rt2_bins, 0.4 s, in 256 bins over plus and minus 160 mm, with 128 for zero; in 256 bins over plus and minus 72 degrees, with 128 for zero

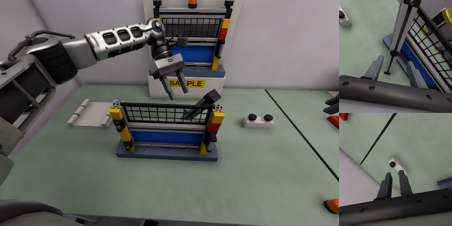R 488 -340 244, 40 0 -92, -87 32 -38, 17. L 484 84 210, -38 -52 -76, -83 55 4, 54. Base. Head 15 45. Camera 119 21 480, 68 18 -71, 26 -97 0

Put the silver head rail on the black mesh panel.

0 128 128 128 128 128 128 215 130 129 124 124 128 127 129 128 128 128 128 128
